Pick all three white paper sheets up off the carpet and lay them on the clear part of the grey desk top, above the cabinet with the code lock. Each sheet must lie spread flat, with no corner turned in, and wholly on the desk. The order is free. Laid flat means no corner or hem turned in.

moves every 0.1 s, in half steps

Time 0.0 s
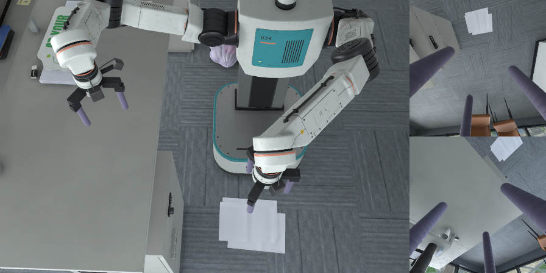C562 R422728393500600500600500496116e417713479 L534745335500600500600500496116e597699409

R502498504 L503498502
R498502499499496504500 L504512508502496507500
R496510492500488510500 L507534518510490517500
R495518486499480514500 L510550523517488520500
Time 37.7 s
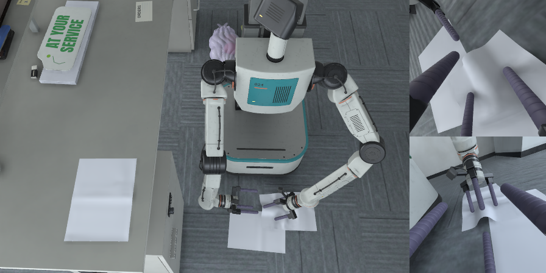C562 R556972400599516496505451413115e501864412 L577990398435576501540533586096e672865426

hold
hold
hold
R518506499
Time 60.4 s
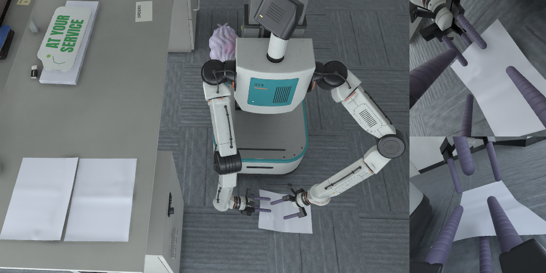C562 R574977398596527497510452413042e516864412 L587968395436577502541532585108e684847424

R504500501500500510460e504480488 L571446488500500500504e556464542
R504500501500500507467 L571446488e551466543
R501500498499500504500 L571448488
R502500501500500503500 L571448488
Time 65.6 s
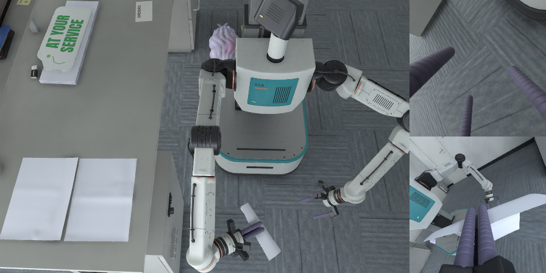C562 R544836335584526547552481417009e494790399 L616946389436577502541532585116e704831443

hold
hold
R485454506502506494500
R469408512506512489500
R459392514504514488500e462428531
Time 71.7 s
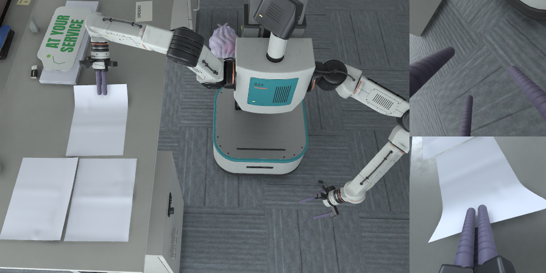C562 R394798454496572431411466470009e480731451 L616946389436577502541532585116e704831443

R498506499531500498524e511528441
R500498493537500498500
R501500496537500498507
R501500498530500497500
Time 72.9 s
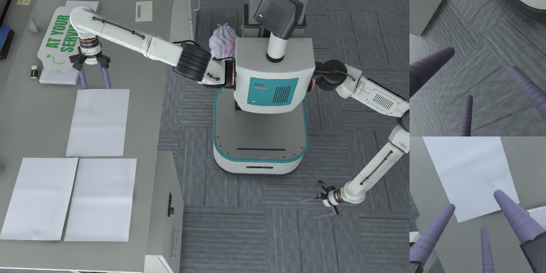C562 R394782456498594465411483459098e486734442 L616946389436577502541532585116e704831443

R497404460487500500500e515468554
R496444475
R499482492
R500500500497500500500
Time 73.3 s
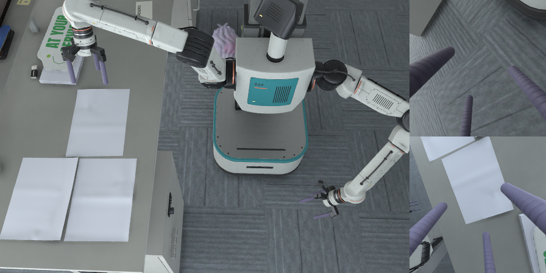C562 R394768450498592461411481460116e487730450 L616946389436577502541532585116e704831443

hold
hold
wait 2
R497500500
hold
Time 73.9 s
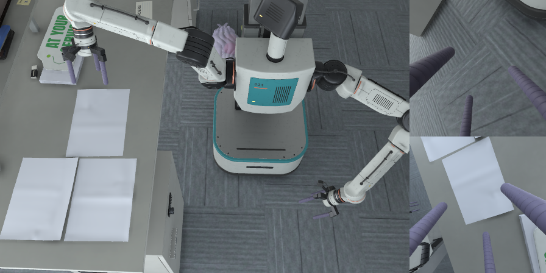C562 R394769450497591460411480460116e488729450 L616946389436577502541532585116e704831443

hold
R499500502
hold
hold
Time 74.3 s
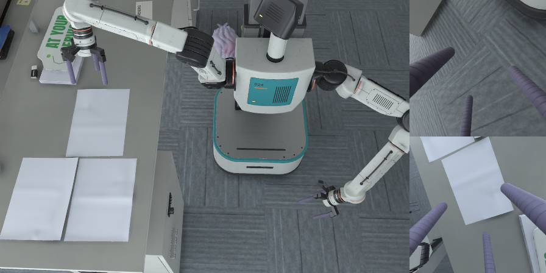C562 R393769450497591460411480460116e487729450 L616946389436577502541532585116e704831443

hold
hold
hold
hold
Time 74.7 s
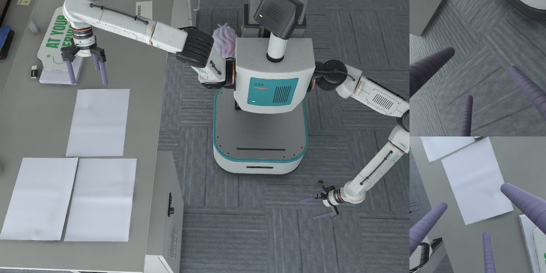C562 R393769450497591460411480460116e487729450 L616946389436577502541532585116e704831443

done
